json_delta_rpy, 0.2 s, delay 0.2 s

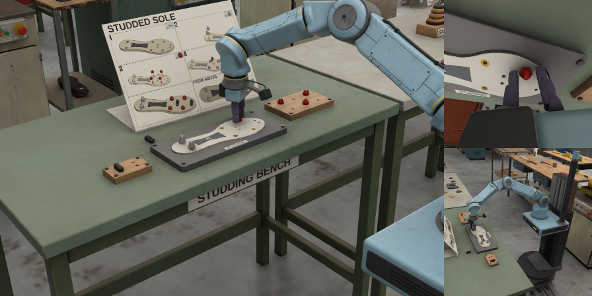R 717 100 919, 0 0 -100, 47 -88 0, 26. Base. Camera -480 1065 1608, 71 -54 -45, -62 -79 -3

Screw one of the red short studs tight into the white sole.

{"arm": {"position": {"x": -2.2, "y": -4.1, "z": 0.1}, "rotation": {"roll": 0.0, "pitch": 0.0, "yaw": 22.6}}}
